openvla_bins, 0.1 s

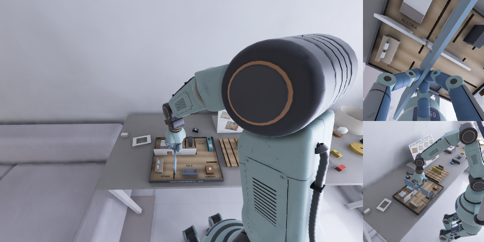R -29 139 640, -1 72 69, 100 0 2, 2, tips 0 -12 146, 4 4 146, -7 5 144. Base. Camera 692, 0 -72 -69

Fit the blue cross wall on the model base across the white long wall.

127 129 128 128 127 129 1 128 128 128 128 128 128 128 128 128 128 128 128
